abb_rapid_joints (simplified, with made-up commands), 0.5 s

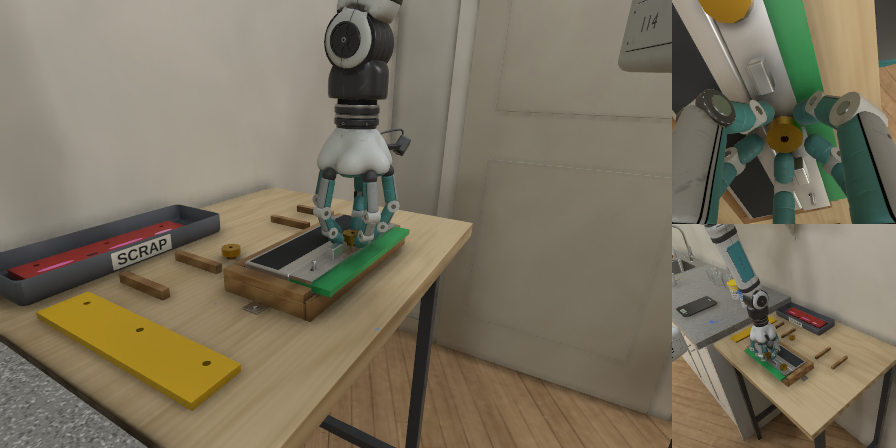R joints 20 44 122 -1 14 -107, 446 -141 63, 0 0 -100, 3 100 0, 37, tips 0 -26 146, 25 -8 146, 15 21 147, -16 22 146, -25 -8 147. Torso joints 882. Base. Camera 367 396 258, 18 -93 -32, -98 -20 3
MoveAbsJ [20.0,43.7,122.0,-0.9,14.3,-107.2], v10, fine, tool0;
g_MoveTo 36.8;
Set_thumb [0.0,-26.4,146.4];
Set_index [24.7,-8.5,146.4];
Set_middle [15.4,21.1,146.6];
Set_ring [-15.7,21.6,146.3];
Set_little [-24.8,-8.3,146.6];
Set_torso [882.3];
Set_base [0.0,0.0,0.0];

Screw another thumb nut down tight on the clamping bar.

MoveAbsJ [20.3,43.7,122.0,0.5,14.2,-163.5], v20, fine, tool0;
g_MoveTo 27.6;
Set_thumb [0.0,-21.9,146.4];
Set_index [21.2,-6.5,146.4];
Set_middle [12.9,17.6,146.6];
Set_ring [-13.7,18.6,146.3];
Set_little [-20.3,-6.8,146.5];
